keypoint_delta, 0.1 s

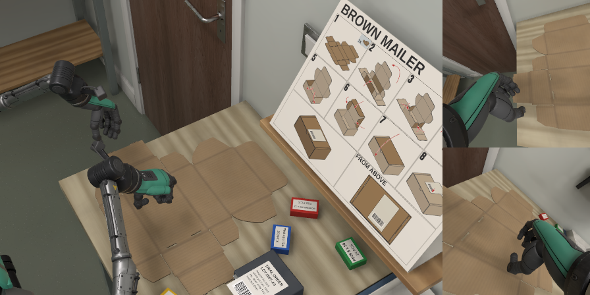R -166 1203 907, 2 100 1, 85 -2 52, 21, tips 16 21 106, 17 71 108, 6 44 74, -10 40 66, -21 39 59. L -303 1163 1080, 2 93 -37, -55 -30 -78, 34, tips 15 -22 124, 21 -71 126, 4 -71 125, -12 -71 122, -28 -76 109. Base. Camera 2083, 0 74 67, 100 1 0

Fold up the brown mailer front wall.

R483510498505499503497499498t500500500i500499500m500500501r500500499l499500501 L532509487515493490500494479t500490498i500506498m500503499r500502500l500503500 B500500500
